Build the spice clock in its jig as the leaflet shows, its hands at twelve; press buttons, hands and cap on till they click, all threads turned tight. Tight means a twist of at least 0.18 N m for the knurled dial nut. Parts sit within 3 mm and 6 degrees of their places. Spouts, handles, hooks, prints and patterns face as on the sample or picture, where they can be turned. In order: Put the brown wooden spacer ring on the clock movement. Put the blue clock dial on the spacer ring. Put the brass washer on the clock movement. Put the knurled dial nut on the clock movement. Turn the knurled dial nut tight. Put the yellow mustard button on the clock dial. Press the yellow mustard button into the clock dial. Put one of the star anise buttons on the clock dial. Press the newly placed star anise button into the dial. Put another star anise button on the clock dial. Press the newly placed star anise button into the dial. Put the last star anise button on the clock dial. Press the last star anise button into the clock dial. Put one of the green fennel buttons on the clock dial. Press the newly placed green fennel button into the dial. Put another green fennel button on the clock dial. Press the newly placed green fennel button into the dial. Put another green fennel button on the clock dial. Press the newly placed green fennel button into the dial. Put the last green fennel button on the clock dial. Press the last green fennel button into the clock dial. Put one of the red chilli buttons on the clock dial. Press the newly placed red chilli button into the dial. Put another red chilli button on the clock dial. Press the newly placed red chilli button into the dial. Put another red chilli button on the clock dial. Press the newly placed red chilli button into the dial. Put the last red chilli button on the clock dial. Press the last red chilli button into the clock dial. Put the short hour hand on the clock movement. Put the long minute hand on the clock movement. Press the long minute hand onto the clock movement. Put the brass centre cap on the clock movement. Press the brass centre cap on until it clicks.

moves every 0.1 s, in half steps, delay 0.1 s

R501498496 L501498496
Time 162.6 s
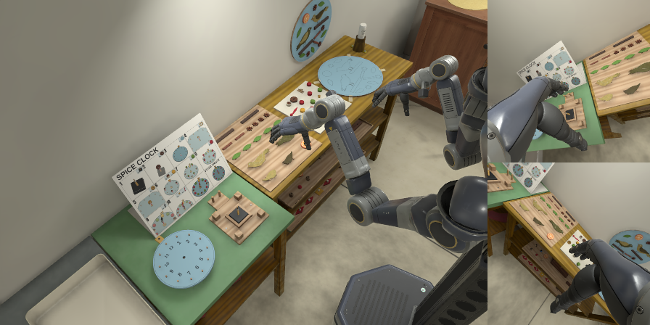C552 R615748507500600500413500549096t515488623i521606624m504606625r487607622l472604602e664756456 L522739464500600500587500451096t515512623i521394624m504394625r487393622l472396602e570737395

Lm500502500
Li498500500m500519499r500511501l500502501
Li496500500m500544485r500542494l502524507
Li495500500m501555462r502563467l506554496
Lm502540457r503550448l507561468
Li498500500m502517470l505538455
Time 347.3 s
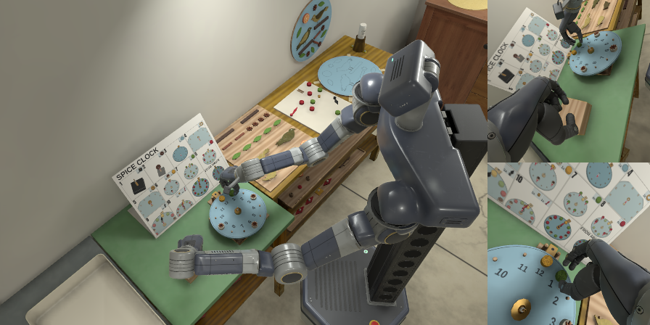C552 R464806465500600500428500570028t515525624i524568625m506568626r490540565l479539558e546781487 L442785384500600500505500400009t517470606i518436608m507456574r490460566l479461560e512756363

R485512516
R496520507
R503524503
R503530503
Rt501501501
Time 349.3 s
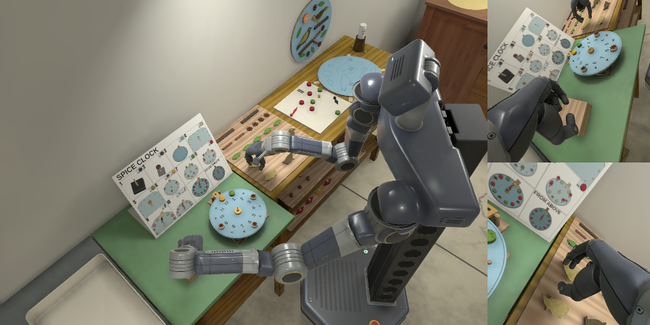C552 R492806496500600500427500568034t515522624i524571625m506571626r490540566l479539559e580793486 L442785384500600500505500400009t517470606i518436608m507456574r490460566l479461560e512756364

R583506572500498500500
R582506573501498499500
R581506572501498499500
R581504572
R583504572500498500500
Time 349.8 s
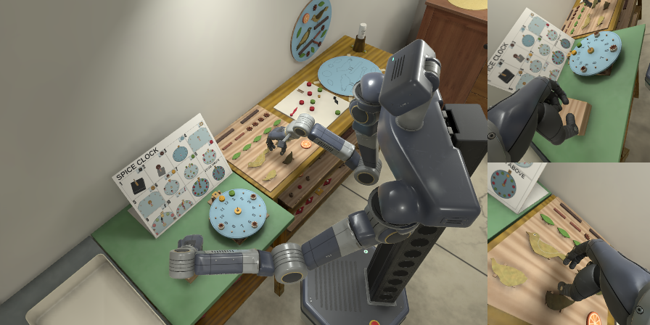C552 R514807516500600499426500567034t515522624i524571625m506571626r490540566l479539559e597792469 L442785384500600500505500400009t517470606i518436608m507456574r490460566l479461560e512756364

R583506572
R582506573501498499500
R582504573503496500500
R582504573
R583504572500498500500
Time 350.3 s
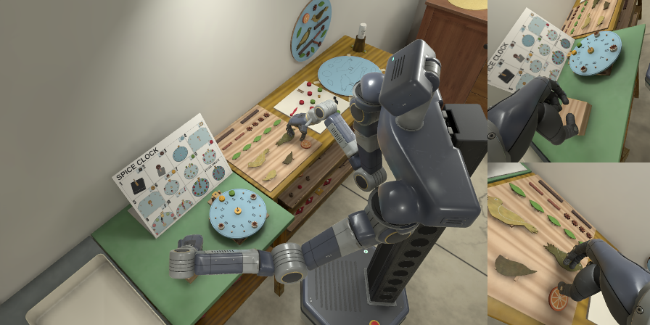C552 R537809536499600500424500565034t515522624i524571625m506571626r490540566l479539559e595790462 L442785384500600500505500400009t517470606i518436608m507456574r490460566l479461560e512756364

R583506572
R582506573501498499500
R581506572501498499500
R582504570500498500500
R583504572500498500500
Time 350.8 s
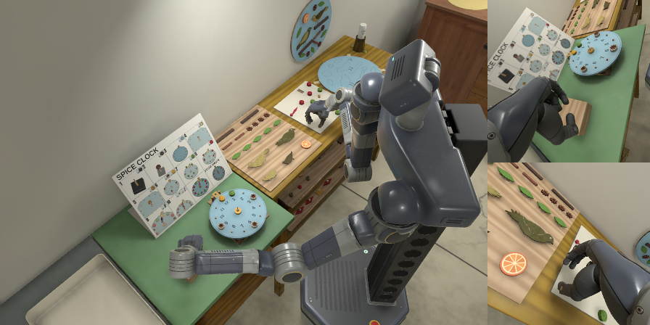C552 R559810556499600500423500564034t515522624i524571625m506571626r490540566l479539559e586793473 L442785384500600500505500400009t517470606i518436608m507456574r490460566l479461560e512756364

R583504572e491496584
R582504570500498497500
R578504566
R563502556
R547502541
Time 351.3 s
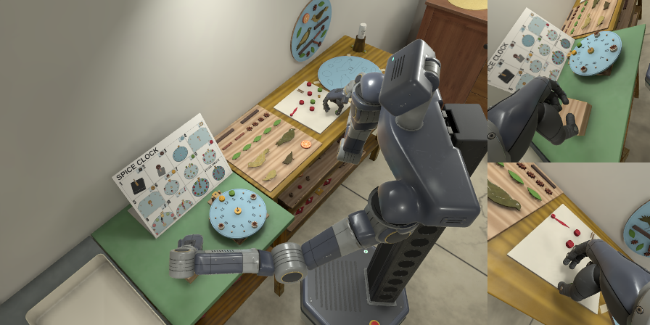C552 R582812575500600499422500563034t515522624i524571625m506571626r490540566l479539559e583791496 L442785384500600500505500400009t517470606i518436608m507456574r490460566l479461560e512756364

R528500520
hold
hold
hold
R500512497501498501500
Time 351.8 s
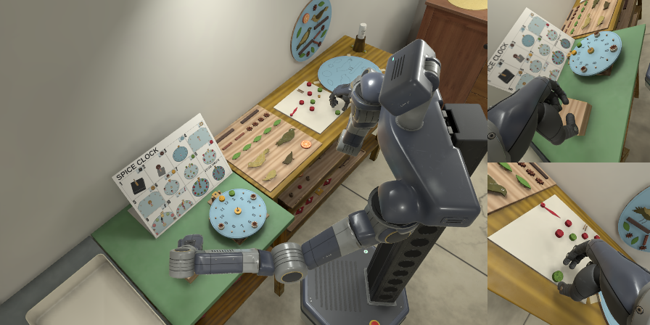C552 R588812581500600500422500563034t515522624i524571625m506571626r490540566l479539559e584789503 L442785384500600500505500400009t517470606i518436608m507456574r490460566l479461560e512756364

R501526496
R501532496
R501528496
R501516499
R501508499
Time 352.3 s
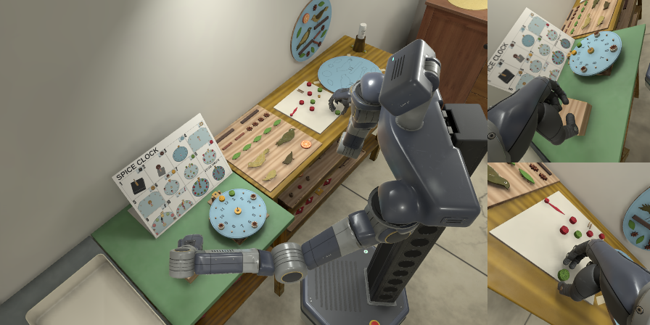C552 R588818580500600500422500562034t515522624i524571625m506571626r490540566l479539559e584790500 L442785384500600500505500400009t517470606i518436608m507456574r490460566l479461560e512756364

hold
hold
Rt500504500i500495500m500495500
Rt500512500i500488500m500489500
Rt500505499i500498499m500498499
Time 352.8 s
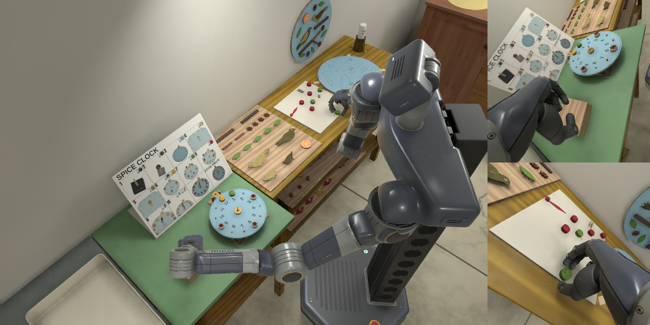C552 R588819580500600500422500562029t515524624i524568626m506568626r490540566l479539559e584790500 L442785384500600500505500400009t517470606i518436608m507456574r490460566l479461560e512756364

Rt500502500i500497500m500497500
Rt500501499i500498499m500497499
Rt501507499i499493500m500494499r500500499l500500499
Rt501513496i499492498m500493497r500500497l500500497
Rt501515496m500493497l501500497
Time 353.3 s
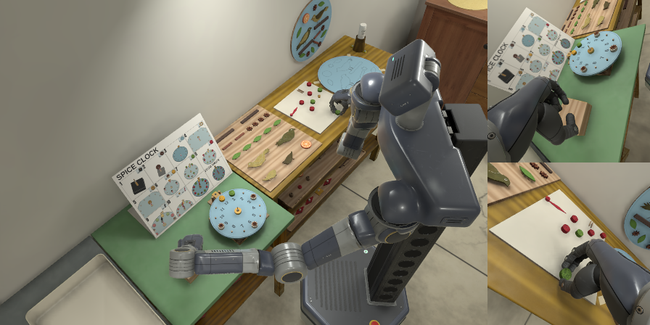C552 R588819580500600500422500562018t515529624i524562625m506563625r490540565l479539559e584790500 L442785384500600500505500400009t517470606i518436608m507456574r490460566l479461560e512756364

R500496497i499493498r500500497
R488478489r500500497l501501498
R472462474l501500498
R449466452r500500497l500500498
R428480436l500500498
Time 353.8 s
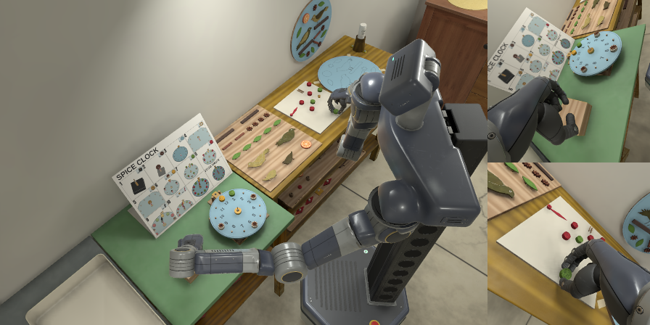C552 R583814577500600500422499562017t515530624i524561625m506562625r490540561l479540555e584791498 L442785385500600500505500400009t517470606i518436608m507456574r490460566l479461560e512756364

R421488429r500501497l500500498
R421492429
R421494429l500501498
R419494428
R419494428r499501499
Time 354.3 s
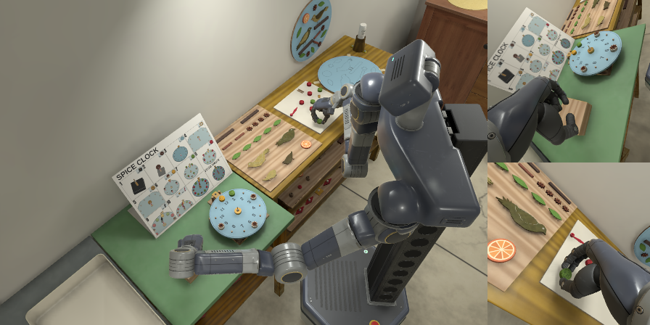C552 R561811557500600500422500562017t515530624i524561625m506562625r490541557l479540552e584793477 L442785384500600500505500400009t517470606i518436608m507456574r490460566l479461560e512756364

R421494429
R419494431
R419494431r500501499l500501499
R421494429
R422494428
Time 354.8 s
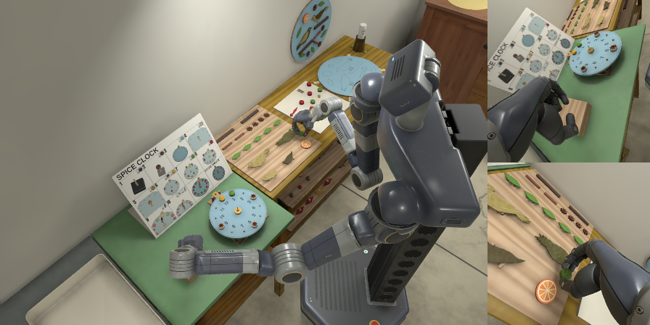C552 R538810538500600500422500562017t515530624i524561625m506562625r490542556l478541551e593791463 L442785384500600500505500400009t517470606i518436608m507456574r490460566l479461560e512756364

R426494424
R432494418
R440494412e516498506
R450494407
R459494403
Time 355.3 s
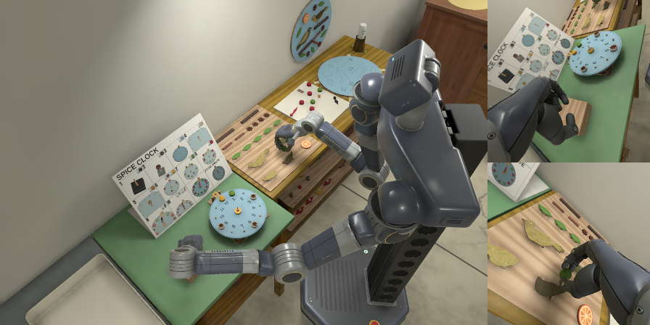C552 R518808515500600501422500562017t515530624i524561625m506562625r490542556l478542551e600790463 L442785384500600500505500400009t517470606i518436608m507456574r490460566l479461560e512756364

R465494399
R469496398
R469496398
R469494398
R469494398
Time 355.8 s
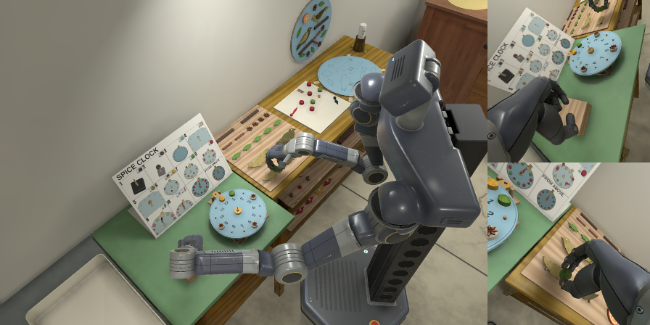C552 R508807487500600501422499562017t515530624i524561625m506562625r490542556l478542551e601791471 L442785384500600500505500400009t517470606i518436608m507456574r490460566l479461560e512756364

R469494398
R469494398
R470494396
R470494396
R471494399
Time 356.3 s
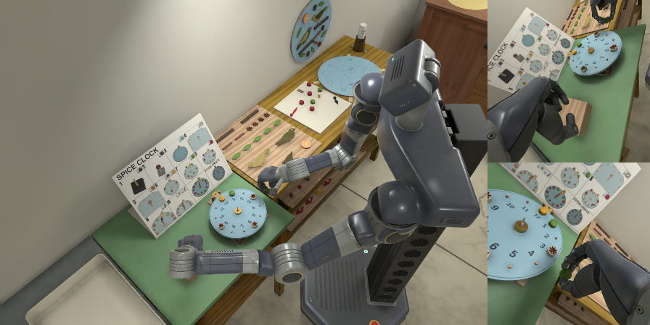C552 R499805458499600501422499562017t515530624i524561625m506562625r490542556l478542551e575792488 L442785384500600500505500400009t517470606i518436608m507456574r490460566l479461560e512756364

R472496403e394466479
R478500420m499494498r500501500
R484502444
R493502472
hold
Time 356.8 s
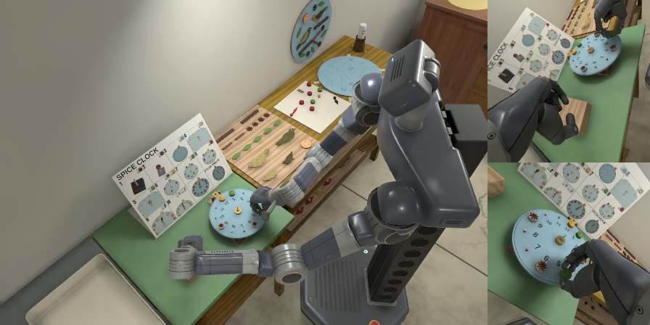C552 R493805437500600501422499562016t515530624i524561625m506563625r490543556l478542551e551785483 L442786384500600500505500400009t517470606i518436608m507456574r490460566l479461560e512756364

hold
hold
hold
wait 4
R497500506
R495500506
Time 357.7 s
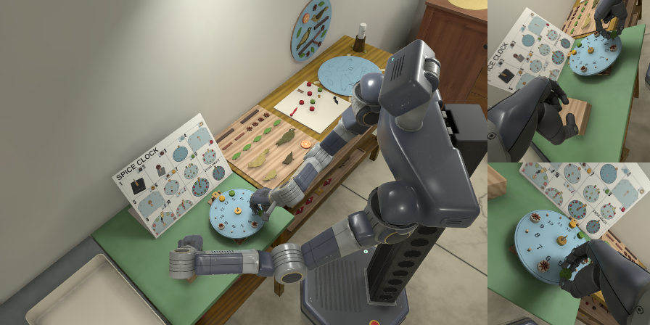C552 R493806437500600500422499562016t515530624i524561625m506563625r490543556l478542550e551784482 L442785384500600500505500400009t517470606i518436608m507456574r490460566l479461560e512756364

R496506504
R499512501
R501514501
R503512500
R503508500
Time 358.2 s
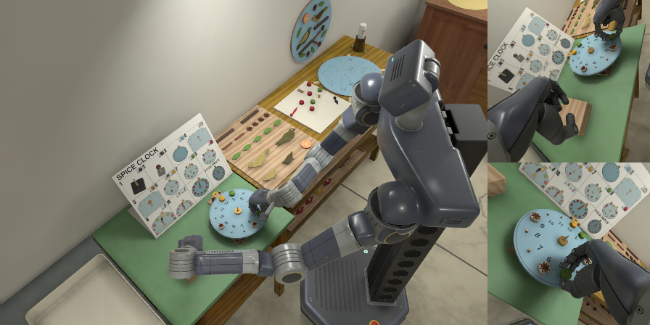C552 R491808437500600500422500562016t515530624i524561625m506563625r490543556l478542550e551785483 L442785384500600500505500400009t517470606i518436608m507456574r490460566l479461560e512756364

R501506501t500510497i499494498m500496499
R501504501t500503499i500498499m500499499
Rt500499500i500501500m500501500
Rt500498500i500503500m500502500
Rt500497500i500504500m500503500
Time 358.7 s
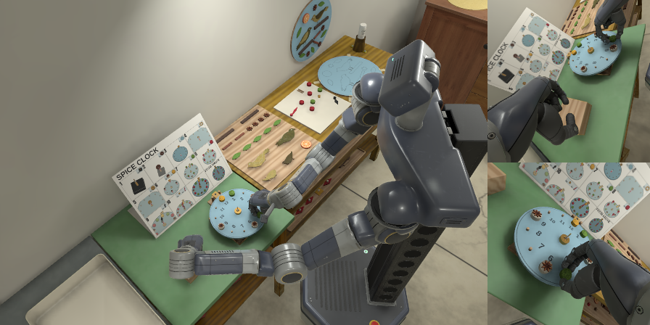C552 R491810437500600500422499562018t515529624i524562625m506563625r490543556l478542550e552785483 L442785384500600500505500400009t517470606i518436608m507456574r490460566l479461560e512756364

Rt500496500i500504500m500504500
Rt501498500i500505500r500499501l500499501
Rr500500503l501497503
Rr500499504l500499504
R501492501m501500500r500497505l500499503
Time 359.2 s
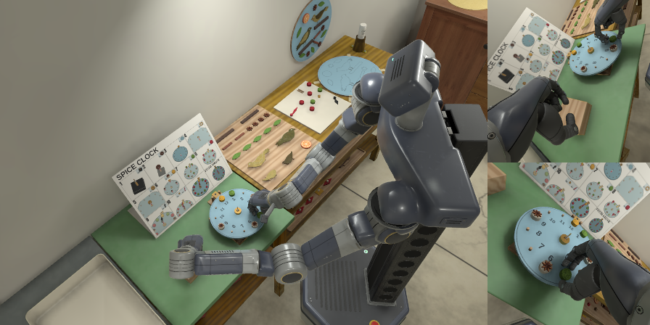C552 R491810437500600500422499562027t515526624i524568625m506568625r490542557l478540552e552785483 L442785384500600500505500400009t517470606i518436608m507456574r490460566l479461560e512756364

R501482501r500498506l501500505
R499478504l501499504
R493480510499500499500r500501503l501500504
R485488519i499500500r500500502l500500502
R480500522
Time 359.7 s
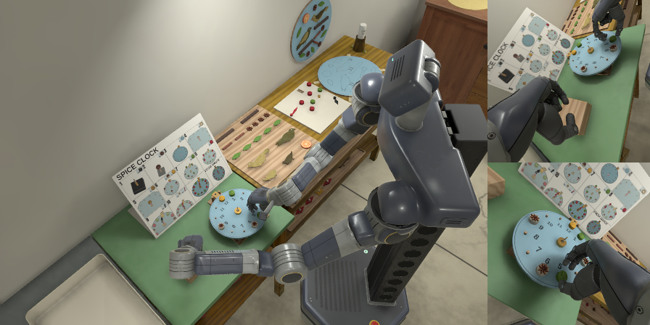C552 R491806438500600500422500562028t515526624i524569625m507568625r490541565l479539558e550784483 L442785384500600500505500400009t517470606i518436608m507456574r490460566l479461560e512756364

R488512516t500499500
R497520506
R501524501
R503530503
R503530503t501501501
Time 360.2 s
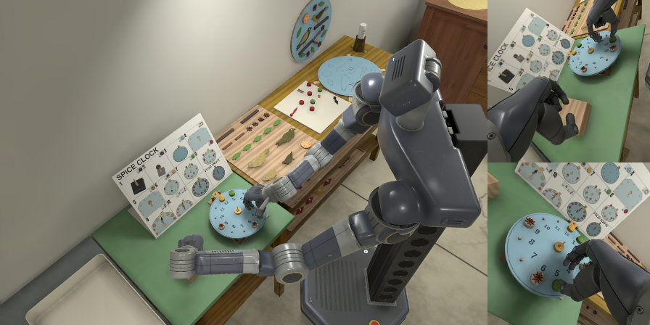C552 R487807441500600499422500562029t514524624i523569625m507568625r490540566l479539559e551785484 L443785384500600500505500400009t517470606i518436608m507456574r490460566l479461560e512756364

hold
hold
hold
R504508504t502501502
R506490508t503498502i500502500m500503500e493496505
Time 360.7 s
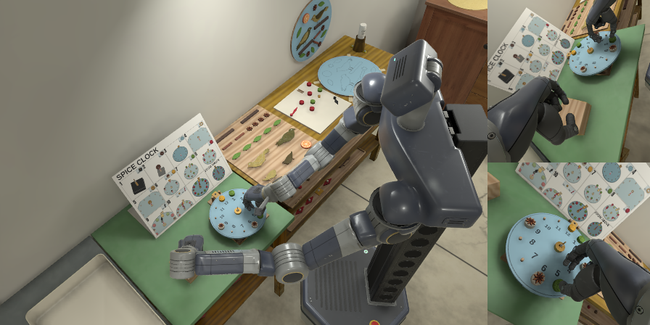C552 R487807441500600498421502562029t513525624i523569625m507568625r490540566l479539559e551785484 L443785384500600500505500400009t517470606i518436608m507456574r490460566l479461560e512756364

R509476522
R519466542t500498500
R532478568t499499499
R538492592
R537502602
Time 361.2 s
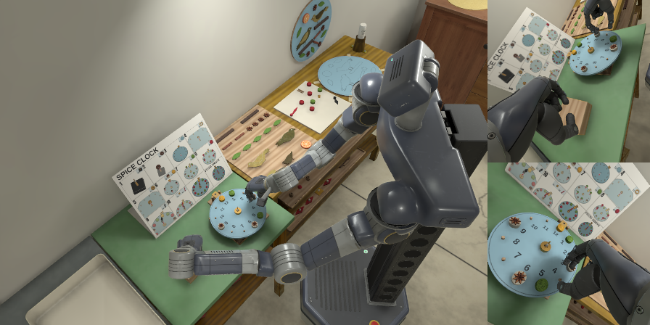C552 R491802450500600499422501562033t516523625i523571625m507571625r490540566l479539559e556786488 L442785384500600500505500400009t517470606i518436608m507456574r490460566l479461560e512756364

R537506602
R538506600
R538506600
R538506600
R538506600
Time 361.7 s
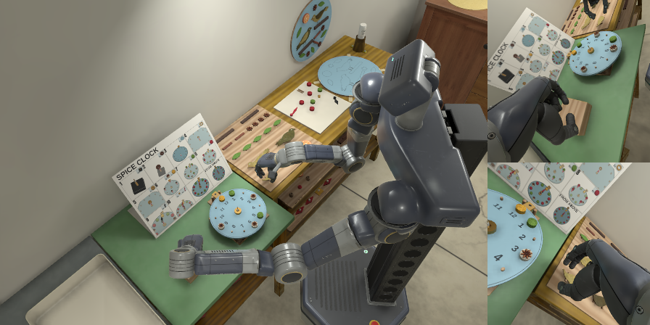C552 R501803478500600499422501562033t515523624i523571625m507571625r490540566l479539559e585793484 L442785384500600500505500400009t517470606i518436608m507456574r490460566l479461560e512756364

R537506602
R537508602
R538508600
R538506600
R541506600
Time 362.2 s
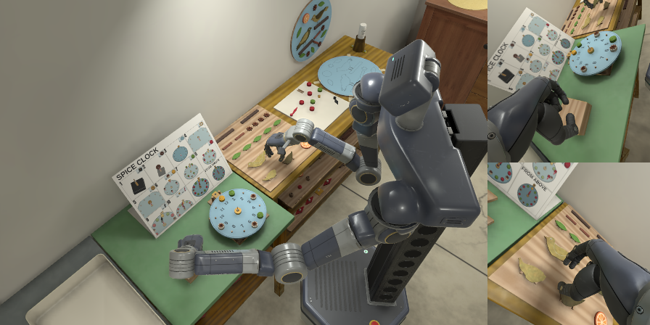C552 R511805506500600499422501562033t515523624i523571625m507571625r490540566l479539559e596792469 L442785384500600500505500400009t517470606i518436608m507456574r490460566l479461560e512756364

R542506599
R546506597
R548506596
R550506596
R552506594
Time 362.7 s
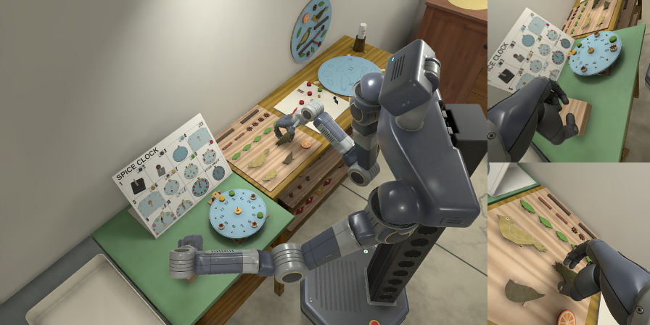C552 R523807533500600499422501562033t515523624i523571625m507571625r490540566l479539559e591792470 L442785384500600500505500400009t517470606i518436608m507456574r490460566l479461560e512756364

R553506593
R555504591
R555504591
R553506593e492496561
R553506593e498494567
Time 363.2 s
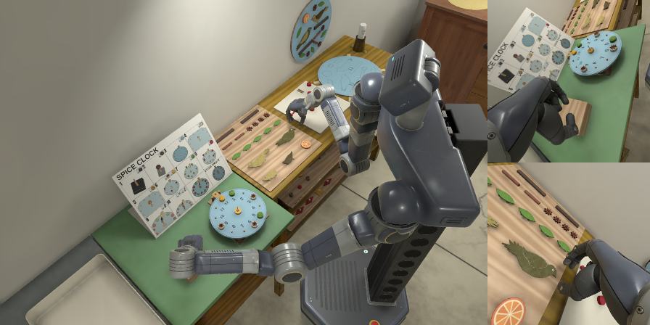C552 R537809559500600499422500562033t515523624i523571625m507571625r490540566l479539559e585793483 L442785384500600500505500400009t517470606i518436608m507456574r490460566l479461560e512756364

R556506593
R553506593
R553504593
R553504590
R550504584
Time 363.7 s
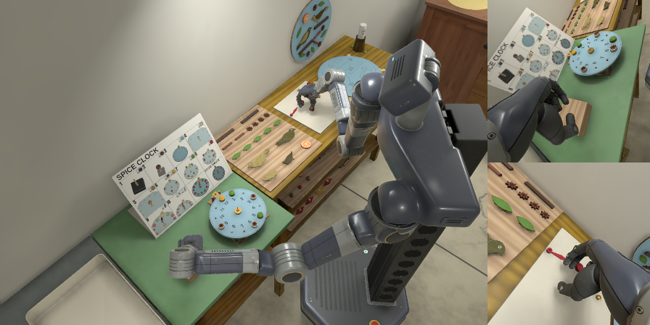C552 R552811585500600499422501562033t515523624i523571625m507571625r490540566l479539559e584789503 L442785384500600500505500400009t517470606i518436608m507456574r490460566l479461560e512756364

R542504569503502500500
R532502551
R517500526
hold
hold
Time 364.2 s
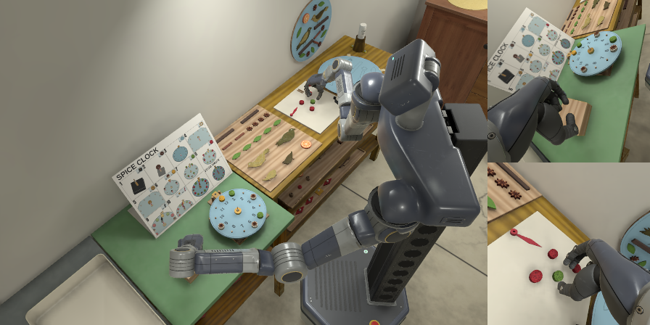C552 R561812602500600500422500563033t515523624i523571625m507571625r490540566l479539559e586784516 L442785385500600500505500400009t517470606i518436608m507456574r490460566l479461560e512756364

hold
hold
hold
R501498496
hold
hold
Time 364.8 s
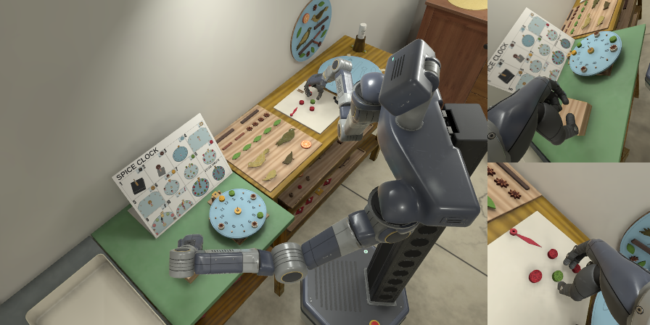C552 R561812602500600500422500563033t515523624i523571625m507571625r490540566l479539559e586784515 L442785384500600500505500400009t517470606i518436608m507456574r490460566l479461560e512756364

hold
R501512496
R501526496
R500530497499500501500
R501526499
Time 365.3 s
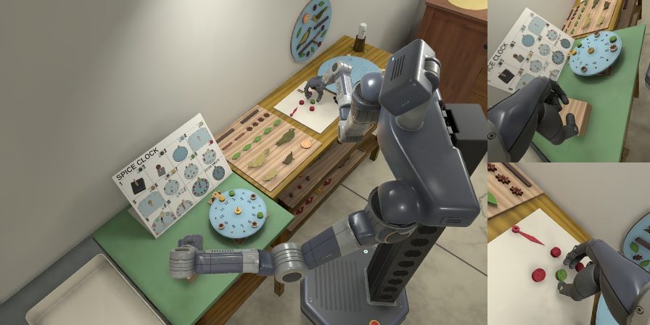C552 R561816601500600500422500563033t515523624i523571625m507571625r490540566l479539559e586784514 L442785384500600500505500400009t517470606i518436608m507456574r490460566l479461560e512756364

R501516499
R501506499
R501500499
hold
Rt500509500i500492500m500491500
Rt500503500i500499500m500499500
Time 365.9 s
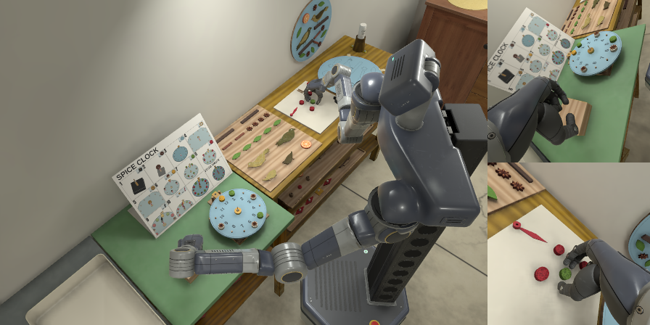C552 R561819601500600499422500563033t515523624i523571625m507571625r490540566l479539559e586785514 L442785384500600500505500400009t517470606i518436608m507456574r490460566l479461560e512756364

Rt500508499i500497500m500497499r500500499l500500499
Rt500505500i500495500m500494500r499500500l500500501
Rt500504500i500495500m500495500r500500501
Rt500498500i500494500m499500500r500500501l500500501
Rt500504499i500499500m500498499
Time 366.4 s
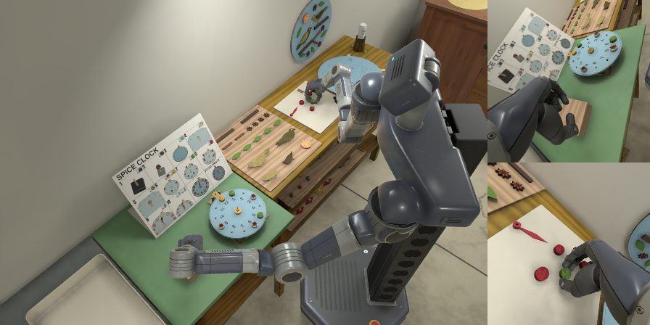C552 R561819601500600500422500563019t515530625i524564626m507564626r490540566l478539560e586785514 L442785384500600500505500400009t517470606i518436608m507456574r490460566l479461560e512756364

Rt501510497i500497499m500496498r500500497l501500498
Rt501512497i499497498m500495498
Rr500500497l501500497
R500484494i499495499m500495499r500500497l501500497
R495458485r500500497
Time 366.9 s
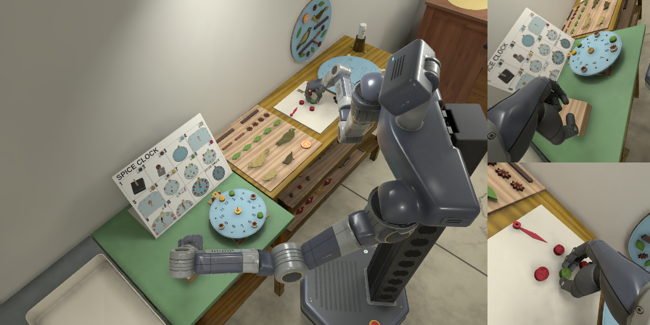C552 R561819601500600499422500563017t515531624i523563625m506564625r490540564l479539558e586785514 L442785384500600500505500400009t517470606i518436608m507456574r490460566l479461560e512756364

R484450461r500500497l501500498
R470460429m499494498r500500497l500500498
R460474408
R458486401t501512497i499494498m500493497r500501497l500500498
R456492400t501513496m500493497l500501498
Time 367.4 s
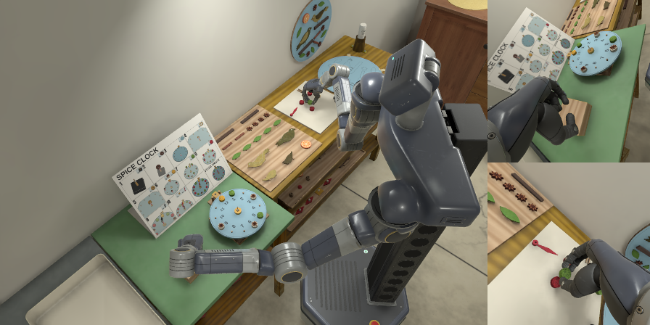C552 R555809588500600500422500563017t515531624i524563626m506564626r490540559l479539554e584789504 L442785384500600500505500400009t517470606i518436608m507456574r490460566l479461560e512756364

R456494400t501514496
R456494400r500501499l500501499
R457494403i499494498l500501499
R457494403r499501499
R455494401
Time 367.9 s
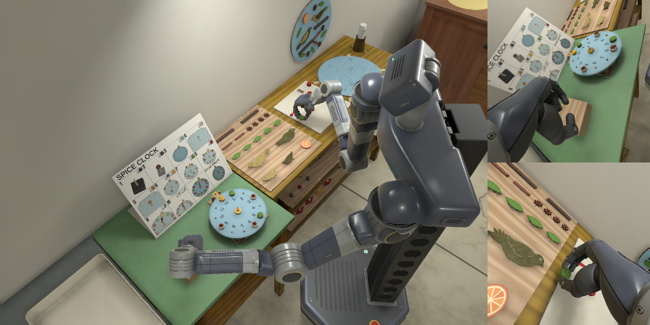C552 R542807560500600500422500563017t516531624i524563625m506563625r490541557l478541552e585793483 L442785384500600500505500400009t517470606i518436608m507456574r490460566l479461560e512756364

R456494400
R457496403r500502499l500501499
R457496403e528490447
R457494403e529488454
R457494403e531488466
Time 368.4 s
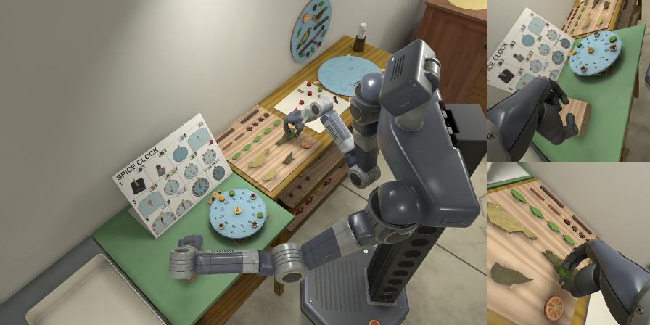C552 R529806533500600500422500563017t516531624i523562625m506563625r490543556l478542551e592792465 L442785384500600500505500400009t517470606i518436608m507456574r490460566l479461560e512756364

R455494401e532492480
R457494403
R457496403
R457496403
R457494403
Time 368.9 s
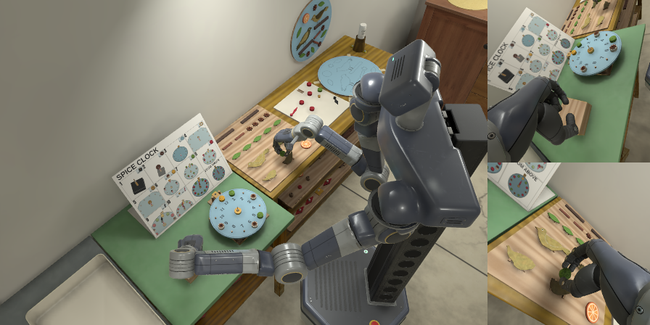C552 R516805505500600500422500563017t516531624i523562625m506563625r490543556l478542551e600789461 L442785384500600500505500400009t517470606i518436608m507456574r490460566l479461560e512756364

R457494403
R457496403
R457496403
R458496404
R458496404
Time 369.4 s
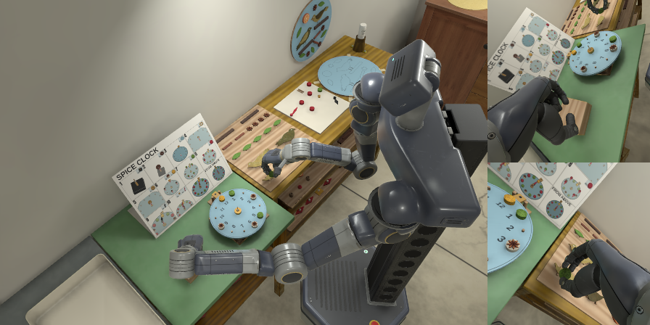C552 R504803478500600500422499563017t516531624i523562625m506563625r490543556l478542551e589793482 L442785384500600500505500400009t517470606i518436608m507456574r490460566l479461560e512756364

R457494403
R455492401
R455492398
R456492400e398458460
R458492401
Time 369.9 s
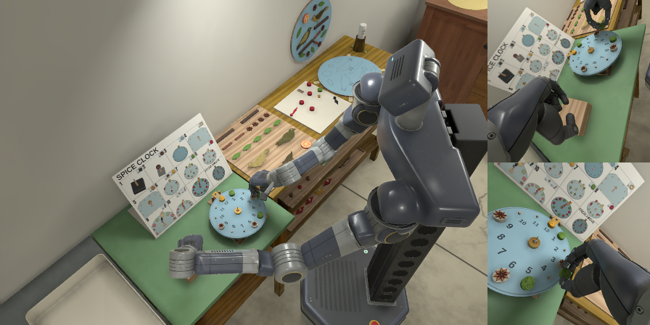C552 R491802451500600501422500563017t516531624i523562625m506563625r490543556l478542551e554785491 L442785384500600500505500400009t517470606i518436608m507456574r490460566l479461560e512756364

R458494401
R459498403
R466506419
R477518443
R487520469
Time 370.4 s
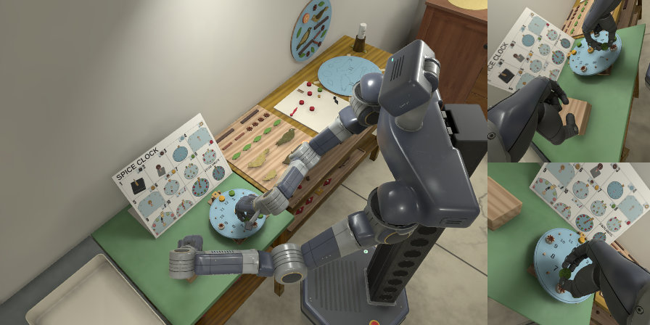C552 R479802425500600500422500563017t516531624i523562625m506563625r490543556l478542551e535774474 L442785384500600500505500400009t517470606i518436608m507456574r490460566l479461560e512756364

R497510492
hold
hold
hold
hold
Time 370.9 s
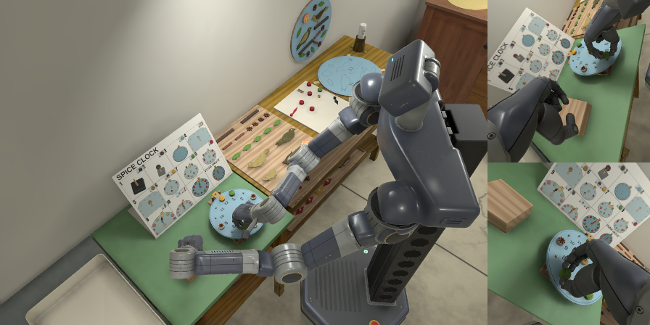C552 R477805421500600500422500563017t516531624i523562625m506563625r490543556l478542551e535773471 L442785384500600500505500400009t517470606i518436608m507456574r490460566l479461560e512756364

hold
R503500506
hold
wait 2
R499498501
R497498503
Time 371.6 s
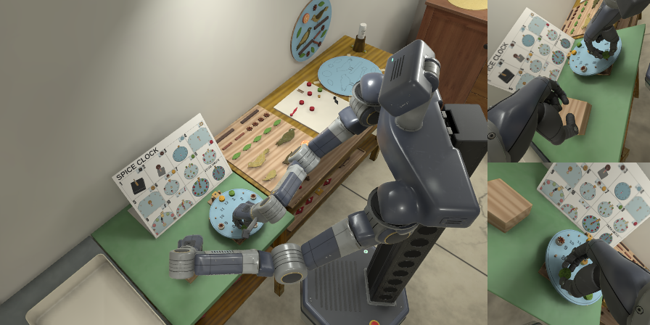C552 R477805421500600500422500563017t516531624i523562625m506563625r490543556l478542551e535773472 L442785384500600500505500400009t517470606i518436608m507456574r490460566l479461560e512756363

R500504503
R501512501
R501516501
R501516501
R501512501
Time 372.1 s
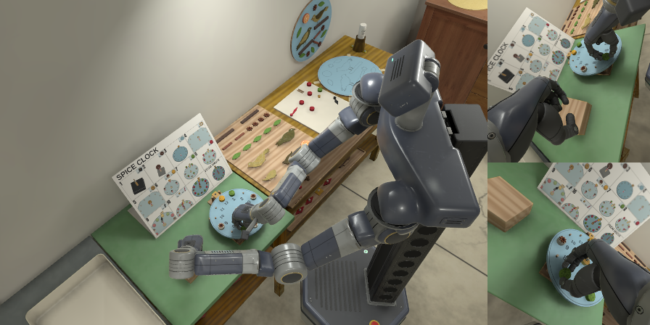C552 R477807421500600500422500563017t516531624i523562625m506563625r490543556l478542551e535774472 L442785384500600500505500400009t517470606i518436608m507456574r490460566l479461560e512756364

R503508503t500510497i500496499m500494498
Rt500504499i500499499m500498499
Rt500499500i500501500m500501500
Rt500498500i500502500m500502500
Rt500497500i500503500m500503500
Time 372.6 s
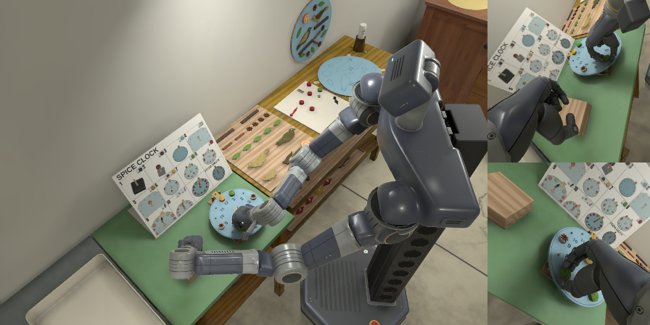C552 R477809422500600500422500563019t515530624i524563625m506564625r490543556l478542551e536774472 L442785384500600500505500400009t517470606i518436608m507456574r490460566l479461560e512756364

Rt500496500i500504500m500504500
Rt500497500m500503500r500499501l500500501
Rr500498504l500498504
R501498501t500499500r500496505l500499503
R501490501r500498506l501499504
